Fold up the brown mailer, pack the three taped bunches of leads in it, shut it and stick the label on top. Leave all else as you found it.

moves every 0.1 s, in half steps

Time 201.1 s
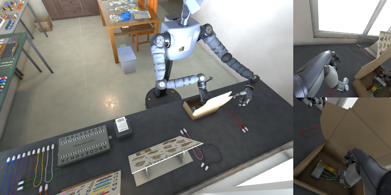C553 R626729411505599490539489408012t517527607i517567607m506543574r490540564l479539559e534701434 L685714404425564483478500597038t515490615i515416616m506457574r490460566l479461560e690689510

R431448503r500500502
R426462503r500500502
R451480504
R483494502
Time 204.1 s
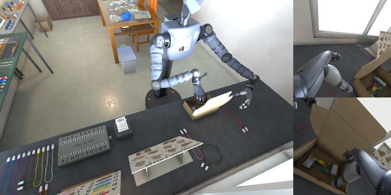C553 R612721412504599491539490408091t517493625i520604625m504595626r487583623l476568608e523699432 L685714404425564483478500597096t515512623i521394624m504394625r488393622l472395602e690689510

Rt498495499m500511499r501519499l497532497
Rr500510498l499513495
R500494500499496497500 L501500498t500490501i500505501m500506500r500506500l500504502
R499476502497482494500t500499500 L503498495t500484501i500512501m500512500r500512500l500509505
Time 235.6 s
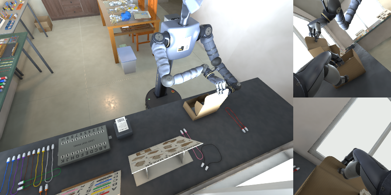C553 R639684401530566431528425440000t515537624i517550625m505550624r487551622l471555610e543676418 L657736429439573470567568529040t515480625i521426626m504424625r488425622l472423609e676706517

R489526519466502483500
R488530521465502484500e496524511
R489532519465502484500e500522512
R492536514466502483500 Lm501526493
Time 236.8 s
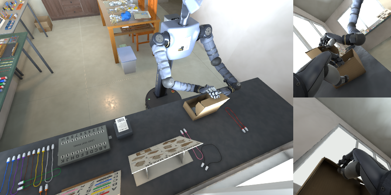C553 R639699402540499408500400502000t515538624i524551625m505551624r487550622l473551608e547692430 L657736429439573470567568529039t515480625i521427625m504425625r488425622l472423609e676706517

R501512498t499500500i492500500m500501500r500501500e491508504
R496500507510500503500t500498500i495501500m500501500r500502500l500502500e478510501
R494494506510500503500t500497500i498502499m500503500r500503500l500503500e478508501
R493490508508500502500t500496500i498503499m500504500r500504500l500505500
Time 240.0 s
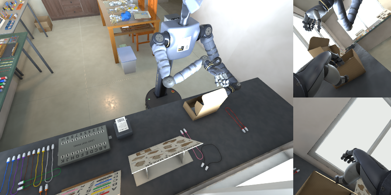C553 R637672408528572437529431434061t515510624i521586625m504586625r488585622l472588609e547684424 L657736429439573470567568528040t515480625i521426625m503424625r488425622l472423609e676706517

R521506457536500514500t500501500i500497500
R519508456538500515500t500506500i500496500
R518510457537500517500t500494500i500501500
R516518461535500516500t500496500 Lm501526494
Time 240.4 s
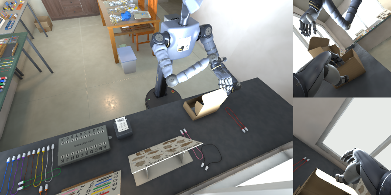C553 R640673401518589458536454419052t515515624i521582625m504583625r488584622l472585609e553680424 L657736429439573470568568528040t515480625i521426625m503424625r488425622l472423609e676706517

R516522465535500516500 Li501506500
R513530470537500517500
R512534475535500516500e522480501
R512536475536500514500e514468492 Li501506499
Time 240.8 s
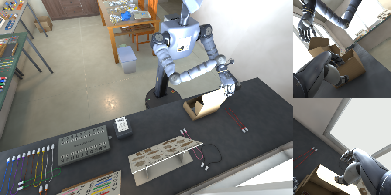C553 R642678398507598483540481410057t515511624i521583625m504583625r488584622l472585609e559676424 L657736429439573470567568529040t515480625i521426626m504424626r488425622l472423609e676706517

R510538476536500514500e509458484
R505544487531500514500e504466486
R502548497525500512500e499480490 Lm501526493
R498552503520500509500e497492494
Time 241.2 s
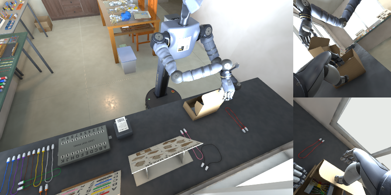C553 R642687397497600505541506409057t515511624i521583625m504583625r488584622l472585609e560669422 L657736429439573470567568529040t515480625i521426626m504424625r488425622l472423609e676706517

R495552504517502507500t500503500i500497500m500497500r500497500l500497500e492504498
R494550510t500505500i500498500m500499500
R494546515t500512499i500494500m500497500r500494500l500495500 Li500506499
R491542523495498497500t501521497i500490499m500495499
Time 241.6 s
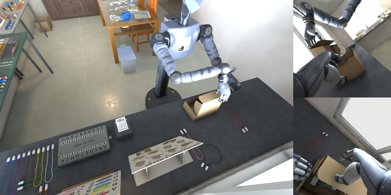C553 R640695401494599513539514409050t515515624i521580625m504582625r488580622l473582609e558672422 L657736429439573470567568529040t515480625i522426626m504424625r488425622l472423609e676706517

R487538530489500496500t502529494i500485498m500491499
R485536533482500492500t502521495i500488498m500491499
R484538535474500489500t499488502i500504501m500500501 Lm500526493
R484542535474500489500t499480503
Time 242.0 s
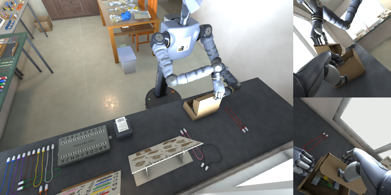C553 R637701409501600499540499408026t516531622i521571625m504573624r488577622l473580609e551680423 L657736429439573470567568529040t515480625i521426625m504424625r488425622l472423609e676706517

R486546531476500490500t498478503i500508501 Li500506499
R489544531477500491500t499486501 Li500506499
R486544531477500491500i500500499
R487546530478500490500t501500500i500499500r500497500l500497500 Lm501526493
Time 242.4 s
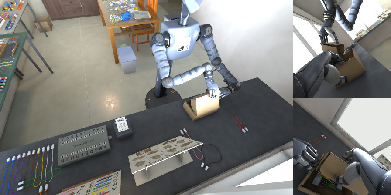C553 R633709416508598481539480410054t514508625i521579625m504577625r488577622l473580609e545688426 L657736429439573470567568529040t515480625i521426625m504424625r488425622l472423609e676706517

R489548526477500489500t501513499i500495500m500499500r500495500l500495500e474526513
R491550523476500490500t501515499i500496500l500495500
R493552519477500491500r500499500
R493552517480500491500t500509499m500498499r500498500
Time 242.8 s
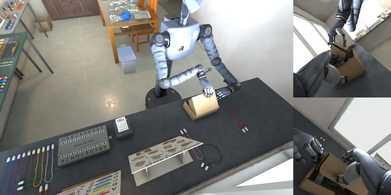C553 R631717422515592465537462415047t515514625i521576625m504577625r488574622l473574609e540694429 L657736429439573470567568529040t515480625i521426625m504425625r488425622l472423609e676706517

R495550513483500493500i500497499m500497499
R497544510487500495500i500498500
R499538506491500495500m500498500r500498499
R500526500495500497500m500499500
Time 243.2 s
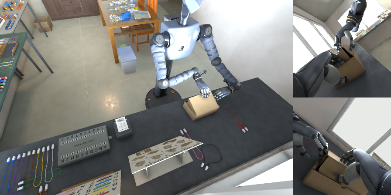C553 R629725426520587455535451420045t515516624i521576625m504576625r488573622l473574609e538698433 L657736429439573470567568529040t515480625i521426625m504424625r488425622l472423609e676706517

Rt500507500i500497500m500497500l500498500
Rt500505500i500498500m500498500r500500501 Li499506499
Rt500503500l500499500
R504506493503500502500t500502500i500499500m500499500r500501500
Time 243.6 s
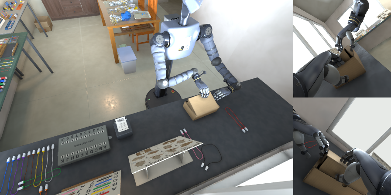C553 R629726426520586454535450421044t515516624i521575625m504576625r488573622l473572609e537699433 L657736429439573470567568529040t515480625i521426625m504424625r488425622l472423609e676706517

R503504495513500505500t500501500i500499500r500500499
R502502497523500509500t500499500i500501500m500501500l500501500e503492490 Lm501526494
R503500499528500512500t500497500i500502500m500502500r500502500l500503500
R502500501527498513500t500499500i500499500m500499500r500501500l500501500 L496546502
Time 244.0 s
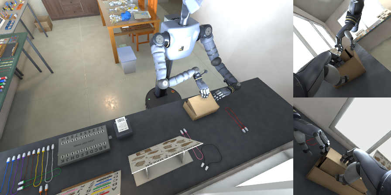C553 R629725427515593466537462415047t515516624i521577626m504578625r488573621l473574609e538698432 L657736429439573470567568529040t515480625i521426625m504424625r488425622l472423609e676706517

R500504504523498511500t500498500i500500499m500499500r500502500l500502500 L495532501
R499508506518500508500t500494500i500506500m500504500r500508500l500508500 L495514501
R498510508515500506500t500490500i500513500m500510499r500514500l500514500 L497496501
R496510511513500505500t500497500i500505500m500505499r500507500l500508500 L501484503i500498501
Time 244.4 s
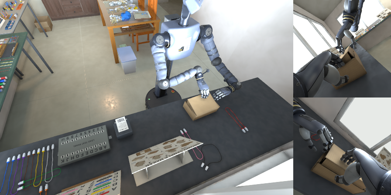C553 R628726429509597479540477411059t515510625i521584626m504584625r488581621l472583610e539698432 L656735428440575472569566531033t515480625i520432624m504432626r488425622l472423609e676706518

R495512513511502504500t500494500i500506500m500510500r500509500l501507500 L509476505i501495501m500517493
R494516515510500503500 L513464505m499486504
R494524515508500502500i500504500m500505500 L515464506i500497500m499479506
R493528512505500503500l500502499 L515470506m500481505e518484506
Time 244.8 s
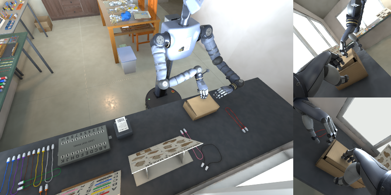C553 R626729433506599486540485410073t515504625i521591625m504595625r488590621l473589609e538700434 L658729430442577474570564533033t515480625i521427625m504436624r488425622l472423609e679704520

R495530509503500502500m500499500l499503499 L510482503i500499500
R498526503m500497500l499502500 Lm500496500
R499518502m500496500l500500501
Ri500499500m500495501l500499500
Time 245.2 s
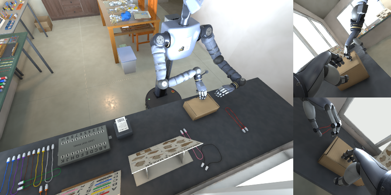C553 R626733434506599487540485409074t515504625i521591625m504595625r488590621l472592608e537701435 L660726430442577474570564533039t515480625i521426625m504427625r488425622l472423609e681703521

Rm500494501l500501500
Rm500493501l500501500
Rm500493501l500501500
Ri500499500m500492501
Rm500491501 L499500502
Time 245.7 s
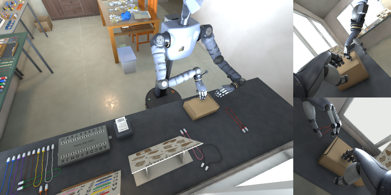C553 R626733433506599486540485410073t514504625i521590625m504594625r488590621l472592608e537701435 L660726430442577474570564533039t515480625i521426625m504426625r488425622l472423609e681703521

L498498503
Rm500490501
Rm500490500 L499500502
Rm500489500
Rm500488500
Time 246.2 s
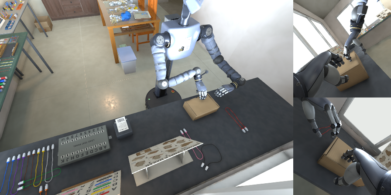C553 R626733433506599486540484410072t514504625i521590625m504593625r488590621l472592608e537701435 L659726431442577474570564533039t515480625i521426625m504426625r488425622l472423609e681703522

R498508503
R498492503m500488500e504494493
R496474502t500502500i500496500m500491500r500496500l500497501e507488488
R491448492t500511500i500488500m500493500r500488500l500489501
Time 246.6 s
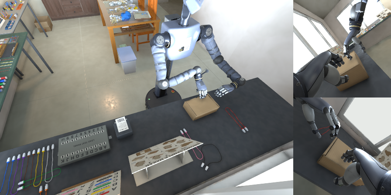C553 R626730434506599487540486409065t515505625i521587625m504583625r488588621l473590609e538700434 L659726431442577474570564533039t515480625i521426625m504426625r488425622l472423609e681703522

R478434482500502500500i500487500m500489500r500487500l500488501
R451450464496504500500t500511500i500488500m500488500r500488500l500489500
R426472448493506500500t500510500i500488500m500489500r500488500l500490500e428480472
R412486437492506502500t500510500i500495500m500495500r500495500l500490500e408478474
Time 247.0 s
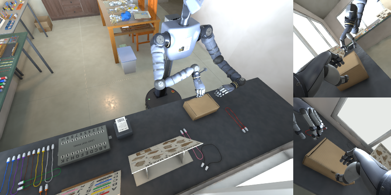C553 R614720425505598483537483409036t515519625i521571625m504569625r488571621l473574610e530696429 L659726431442577474570564533039t515480625i521426625m504426625r488425622l472423609e681703522

R410488436493506500500t500509500i500495500m500497500r500495500l500496500e403476480
R411490438493506500500t501504499i500496500m500497500r500497500l500497500e401474486
R413488440490506501500t500502500i500498500m500499500r500498500e403470492
R411488438490506501500t501506499i500497500m500498500r500499500e401466500
